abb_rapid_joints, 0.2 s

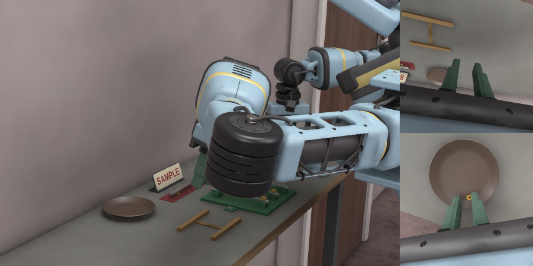R joints 119 59 -94 105 -92 85 -86, 506 -323 39, 0 1 -100, 75 66 0, 18. L joints 125 71 -82 137 -97 92 -115, 418 298 141, 29 4 -96, 0 100 4, 24. Torso joints 352. Base. Camera -168 1343 570, 48 -84 -27, -87 -50 3
T_ROB_R: MoveAbsJ [118.9,59.1,-93.5,104.6,-92.1,84.9,-85.5], vmax, fine, tool0;
T_ROB_R: g_MoveTo 18.5;
T_ROB_L: MoveAbsJ [125.0,71.0,-81.9,136.7,-96.7,92.3,-115.3], vmax, fine, tool0;
T_ROB_L: g_MoveTo 23.7;
Set_torso [352.1];
Set_base [0.0,0.0,0.0];

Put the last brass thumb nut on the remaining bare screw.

T_ROB_R: MoveAbsJ [118.1,59.0,-93.8,104.6,-92.9,84.1,-85.9], vmax, fine, tool0;
